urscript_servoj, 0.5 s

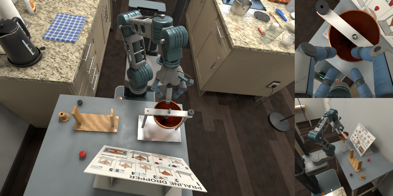R joints 6 -43 -33 107 12 90 122, 410 105 277, 22 17 -96, -9 -98 -19, 47, tips 0 -33 157, 33 0 158, 0 33 158, -33 0 158. Torso joints 544. Base. Camera 778 -69 846, -51 12 -85, 0 99 14
servoj([0.1006, -0.7509, -0.5816, 1.8704, 0.2032, 1.5764, 2.1272])
rq_move(180)
set_thumb([0.000, -0.033, 0.157])
set_index([0.033, 0.000, 0.158])
set_middle([0.000, 0.033, 0.158])
set_ring([-0.033, 0.000, 0.158])
set_torso([0.544])
set_base([0.000, 0.000, 0.0000])

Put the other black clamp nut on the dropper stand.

servoj([0.5423, -1.1042, -0.9357, 2.2107, 0.2920, 1.4491, 1.6469])
rq_move(181)
set_ring([-0.033, 0.000, 0.157])
set_base([0.000, 0.000, 0.0001])
